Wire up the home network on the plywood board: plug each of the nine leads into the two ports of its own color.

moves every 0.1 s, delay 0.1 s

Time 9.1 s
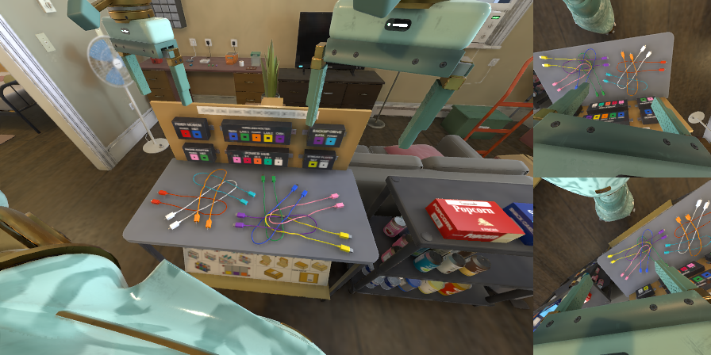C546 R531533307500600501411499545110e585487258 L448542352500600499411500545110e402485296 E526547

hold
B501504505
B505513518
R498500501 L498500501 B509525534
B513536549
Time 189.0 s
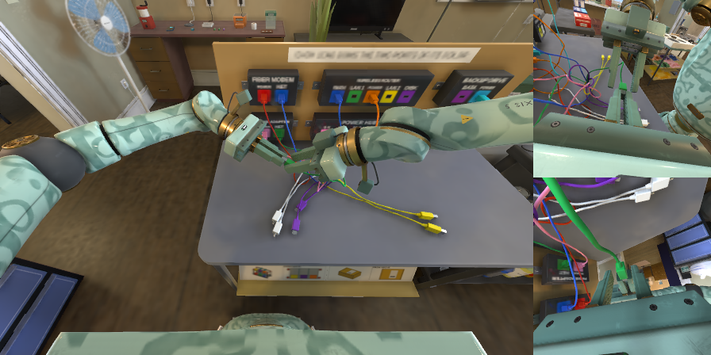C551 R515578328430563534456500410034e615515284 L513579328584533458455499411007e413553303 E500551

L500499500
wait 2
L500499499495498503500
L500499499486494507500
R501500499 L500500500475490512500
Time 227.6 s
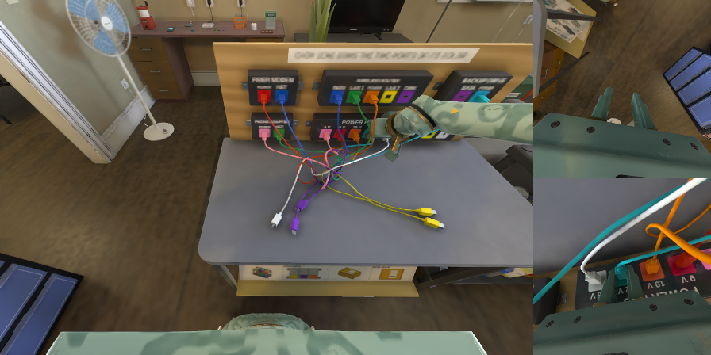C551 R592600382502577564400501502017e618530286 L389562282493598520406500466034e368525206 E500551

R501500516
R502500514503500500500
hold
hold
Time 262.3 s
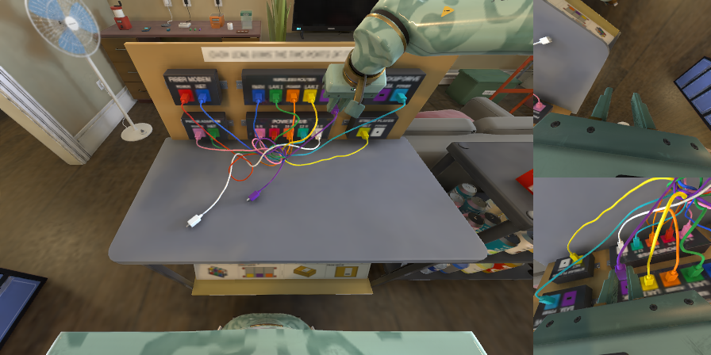C551 R547565367500586551400500500016e602507292 L389562282493598520406500466034e368525205 E500551

R500501510
R500500504
hold
hold
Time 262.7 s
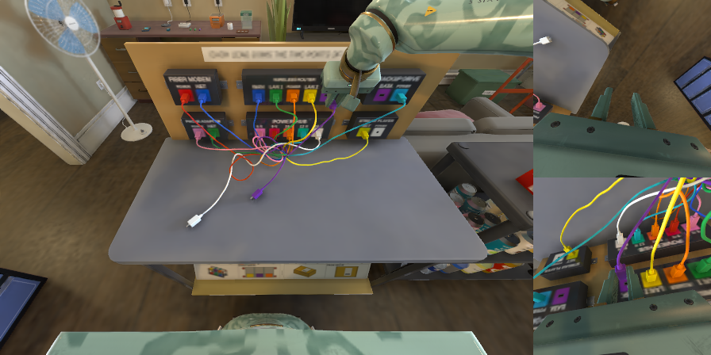C551 R547565373500586551400500500016e599508294 L389562282493598520406500466034e368525205 E500551

hold
hold
hold
R499501507
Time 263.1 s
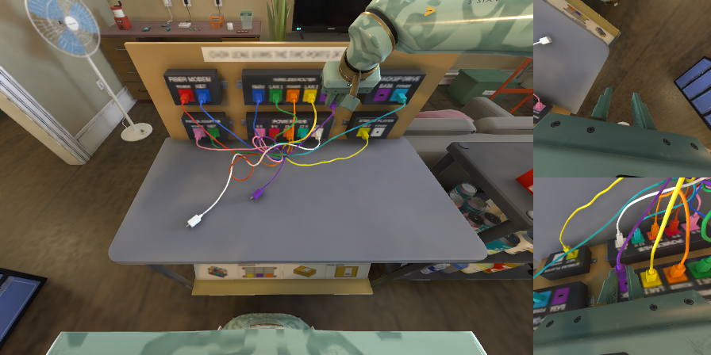C551 R547565373500586551400500500016e599508295 L389563282493598520406500466034e368525205 E500551

R498502514499500500500
R499501516
R500500516
R500499515
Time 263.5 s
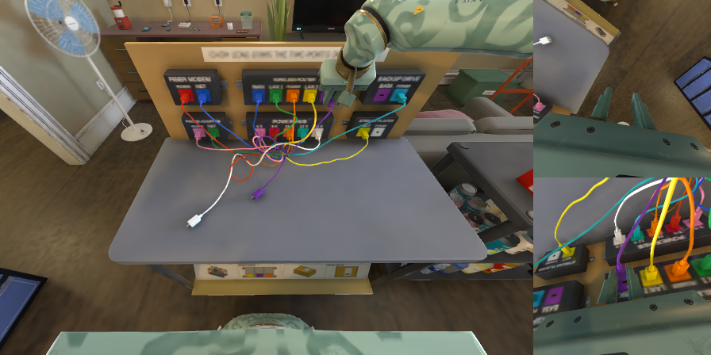C551 R547566378500586550400500501016e595510298 L389563282493598520406500466034e368525205 E500551

R500499515
R500499517503499500500
R501500519505499500500
R501500517
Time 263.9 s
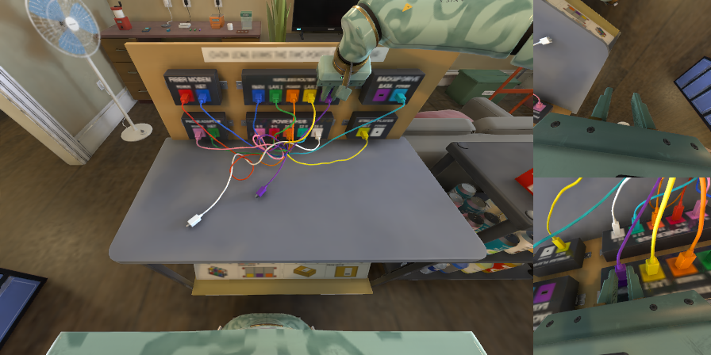C551 R547566384500586550400500500017e591512301 L389562282493598520406500466034e368526206 E500551

hold
hold
R501501505501500500500
R501500499500500500500
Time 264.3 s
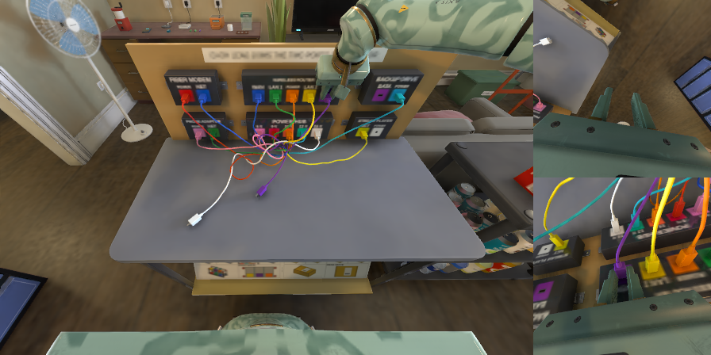C551 R546566385500586551400500500017e591512301 L389562282493598520406500466034e368526206 E500551

R501500498499499500500
hold
R500500499500500500500
hold
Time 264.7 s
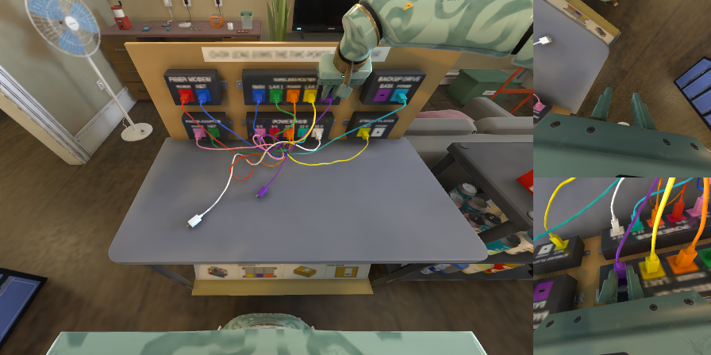C551 R547566384500586550400500500016e592512299 L389562282493598520406500466034e368525205 E500551

hold
R500501499499500500518
hold
hold
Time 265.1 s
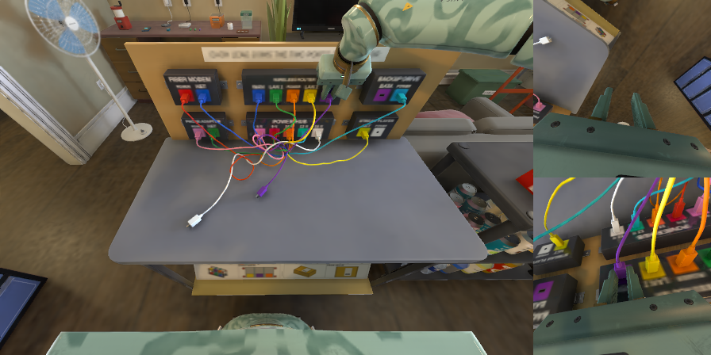C551 R547566384500586551400500500021e592512299 L389563282493598520406500466034e368525205 E500551

hold
hold
hold
R500493489 L506502509500501500490
R500488477 L512505520
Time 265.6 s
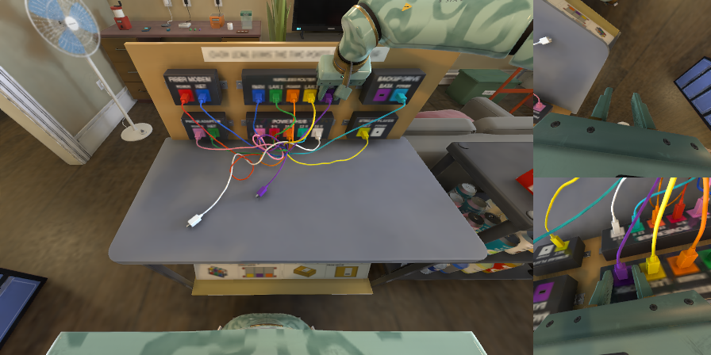C551 R547566383500587550400500500034e592512299 L389563283493598520406500466032e368525205 E500551

R501487464499503503500 L521508529500504500500
R501491456498508507500 L529510534500508500500
R500495459495517515500 L537511536500512499500
R500499466491525522500 L543513535500515499500
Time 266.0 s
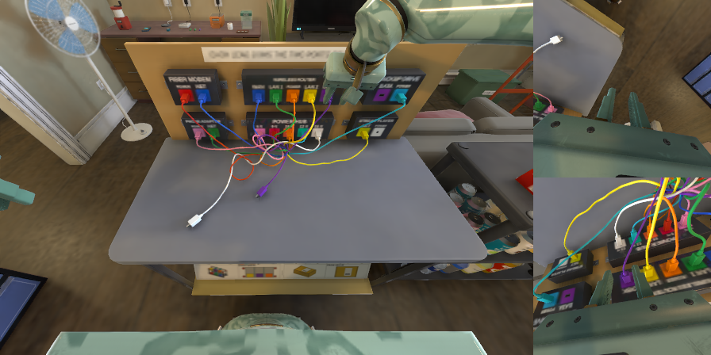C551 R547561367498587549401493509034e600507293 L399567296495598519403500475024e363528223 E500551

R500502472488530525500 L547514533500517499500
R500503475486531525500 L549514530501517499500
R499503476485531524500 L550513526501517499500e515519558
R499504475484532523500 L552514523501517499500
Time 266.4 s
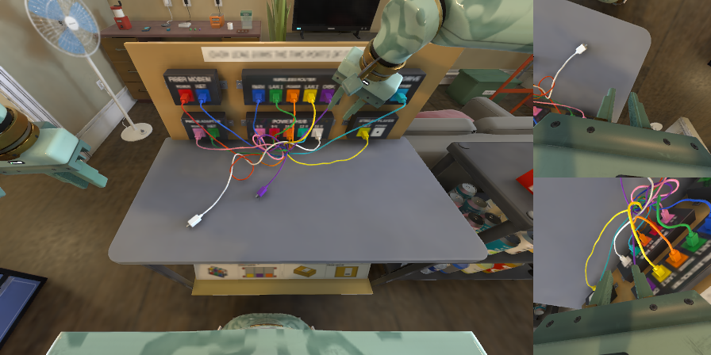C551 R546562355484591537423465553034e609510288 L420573309502598520400502499024e365538250 E500551

R499505477483531521500 L552515520502517500500e522511549
R499505477482531520500 L553516519502517499500e524505545
R498505477481531519500 L553516517502517499500e526501542
R498507477479531518500 L554517516502517499500e528499540
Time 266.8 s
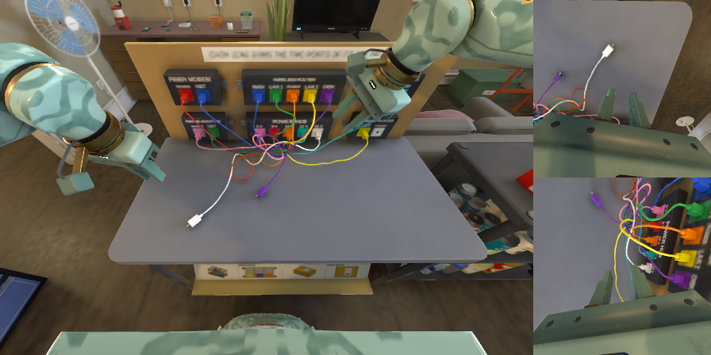C551 R545564344467591524475468591034e618518283 L446581319508598520404502527024e377543278 E500551

R497508477477531517500 L554518515503517499500e530496537
R497509478477531516500 L554519513503517499500e532495534
R496508479476530514500 L552520511503516499500e532494530
R495509478474530513500 L552523509503516498500e536498528
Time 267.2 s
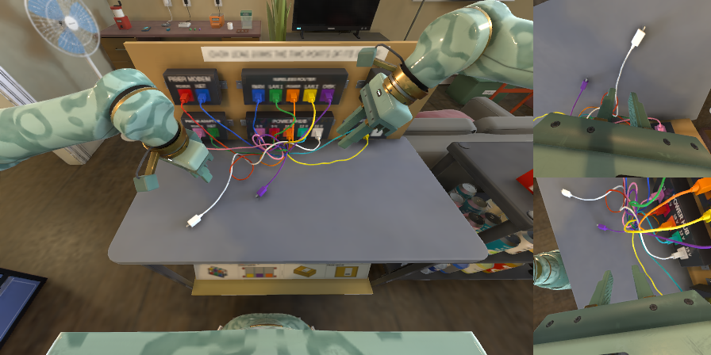C551 R544568336454588513519496598034e622523280 L467588324513597521412501548024e388542290 E500551

R495511480473529512500 L551527507503515499500e538501526
R494512481473528511500 L548529506503512499500e538499523
R493513481471527510500 L539528504502508499500e533503517
R492514482470527509500 L528525502501504499500
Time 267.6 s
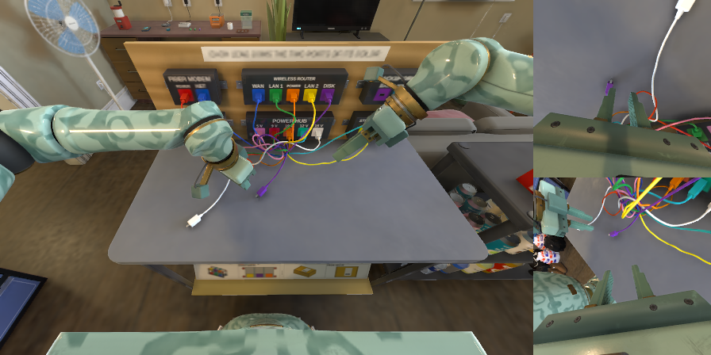C551 R542573327441581500555539574034e625529276 L488600326518596521424500565024e405541302 E500551

R490515486469526507500e502510498 L516520500
R488516488469524506500e499510502 L508515499e508505503
R486516492473520505500e497510505 L503508500e504498502
R486517496478515504500 L501504500e501496501
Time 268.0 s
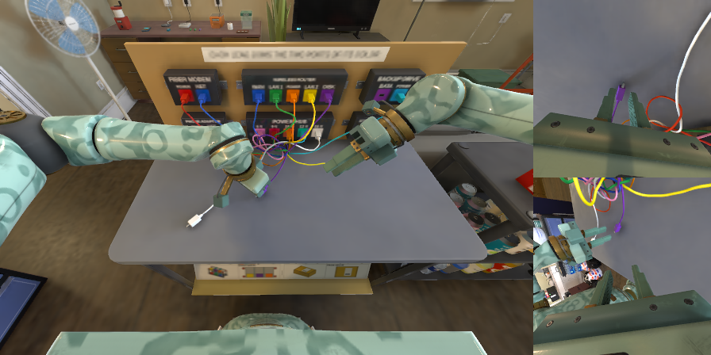C551 R537580322431571489568569524034e626534276 L495608327519596521425500566024e413544305 E500551

R487513500486509502500 Le500496500
R489510501494505501500
R494506501498502500500
R498502501
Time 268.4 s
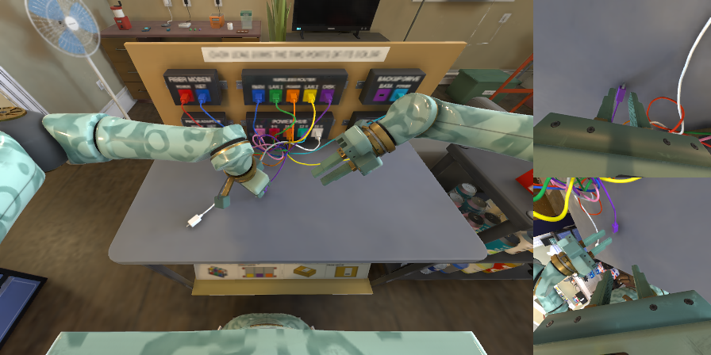C551 R532586322427567485567574503034e623537279 L495609327519596521425500566024e414543305 E500551

R499500500
hold
R500500499
hold
L500501499
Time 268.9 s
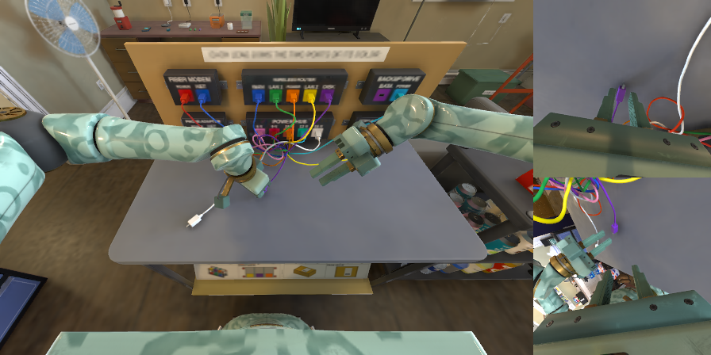C551 R532586322427567485567574503034e623538280 L495609327519596521425500566024e414543305 E500551

L499509499500502499500
L498516499500504499500
L498518500501504500500
L499516500e501505500
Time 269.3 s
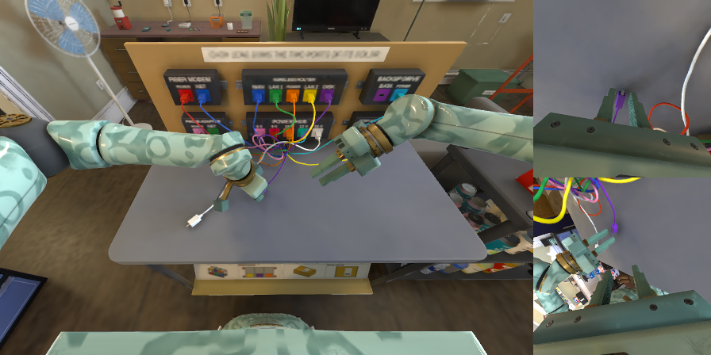C551 R532586322427567485567574503034e623538280 L495613327521596520428501569024e413545305 E500551

L500510499500500500500e502499501
L500503500e501496501
L500500500e501496501
hold
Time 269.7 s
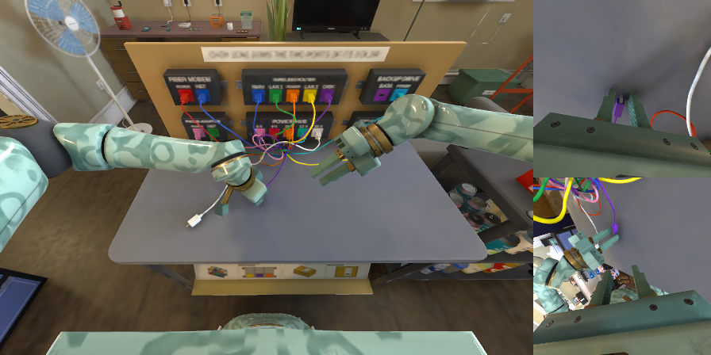C551 R532586322427567485567574503034e623538280 L495617327521596521428501569024e414546305 E500551

hold
L501500499500500500476
L501500500
hold
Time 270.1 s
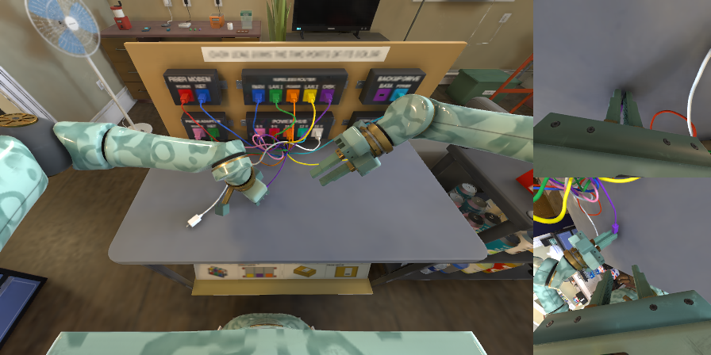C551 R532586322427567485567574503034e623538280 L495617327521596521428501569004e414545305 E500551

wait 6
L500501500
hold
hold
L504492497500500499500
L510482493499498497500
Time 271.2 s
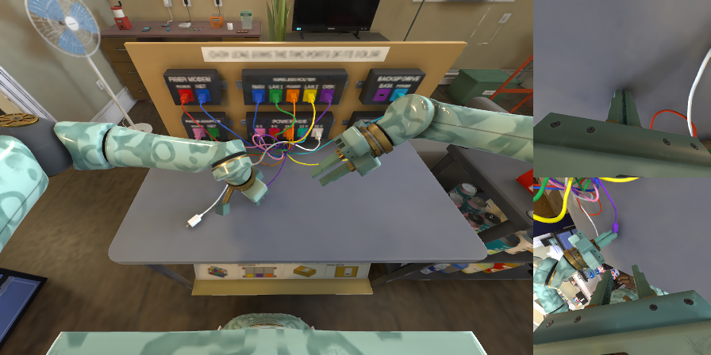C551 R532586322427567485567574503034e623538280 L496616326521596521428501569004e414545305 E500551

L518478488495494489500
L526479483491490480500
L531482480487487473500
L532485479485486472500
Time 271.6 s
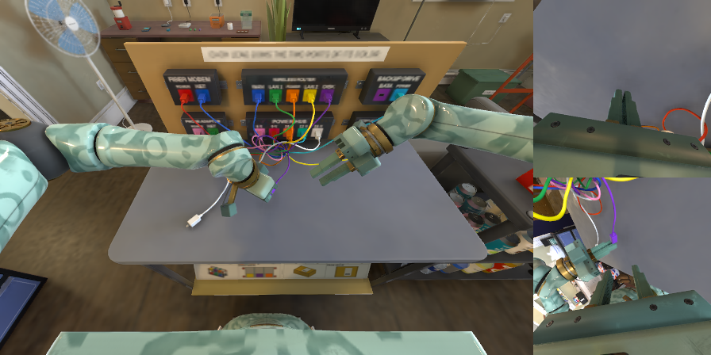C551 R532586322427567485567574503034e623538280 L504608321538591515423522560004e412547304 E500551

L530489481485488475500
L525492484487491480500
R497502499 L519494488491494487500
R493505498 L513495492496497493500
